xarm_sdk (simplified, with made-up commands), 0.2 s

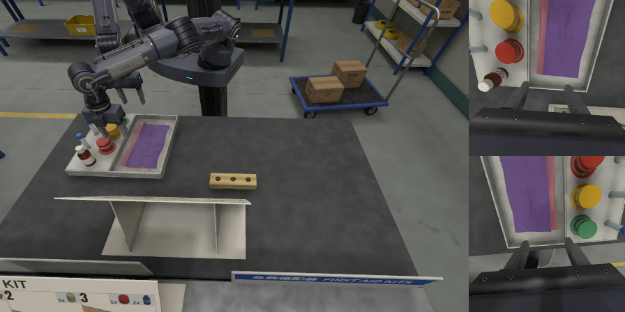R 467 -30 166, 0 0 -100, 34 -94 0, 64. L 650 36 167, 0 0 -100, -34 94 0, 64. Base. Camera 1019 638 747, -59 -24 -77, -38 92 1
right.set_servo_cartesian([466.7, -29.7, 165.8, -179.8, -0.2, 19.8])
right.set_gripper_position(497)
left.set_servo_cartesian([650.2, 36.3, 166.9, -179.7, 0.1, -160.3])
left.set_gripper_position(494)
base.move(0.0, 0.0, 0.0)

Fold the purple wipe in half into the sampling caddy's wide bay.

right.set_servo_cartesian([466.9, -29.3, 173.1, -179.9, 0.0, 19.8])
right.set_gripper_position(619)
left.set_servo_cartesian([650.7, 36.5, 174.0, -179.9, 0.1, -160.3])
left.set_gripper_position(621)
base.move(-0.1, 0.1, 0.0)
